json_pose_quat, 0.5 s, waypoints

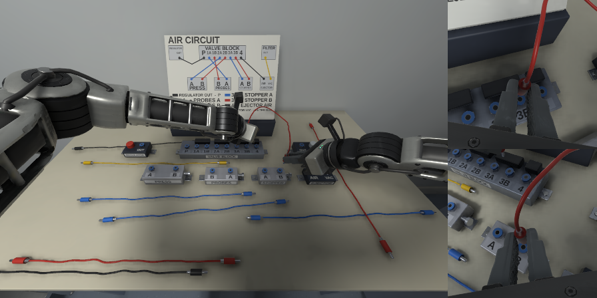R 455 -200 102, 55 46 -70, 64 -76 0, 12. L 569 -77 104, 62 -36 -69, -50 -86 0, 12. Base. Head 0 45. Camera 121 0 475, 71 0 -71, 0 -100 0
{"right": {"position": [0.455, -0.200, 0.102], "rotation": [0.134, -0.866, -0.316, -0.364], "gripper": 0.012}, "left": {"position": [0.569, -0.077, 0.104], "rotation": [0.102, 0.889, -0.239, 0.377], "gripper": 0.012}, "base": [0.000, 0.000, 0.000], "head": [0.001, 0.786]}

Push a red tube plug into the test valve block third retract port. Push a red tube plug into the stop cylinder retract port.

{"right": {"position": [0.450, -0.194, 0.077], "gripper": 0.000}, "left": {"position": [0.564, -0.081, 0.077], "rotation": [0.100, 0.890, -0.236, 0.378], "gripper": 0.000}}
